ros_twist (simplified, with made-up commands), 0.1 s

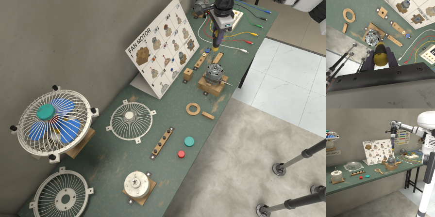R 779 -91 275, 0 -1 -100, 72 -69 1, 31. Base. Camera 563 596 913, 31 -39 -87, -84 -53 -6

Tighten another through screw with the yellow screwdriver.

twist: {linear: {x: -0.003, y: -0.005, z: -0.005}, angular: {x: 0.05, y: -0.02, z: 2.20}}
gripper: {position: 0.021}
cmd_vel: {linear: {x: 0.000, y: 0.000}, angular: {z: 0.00}}
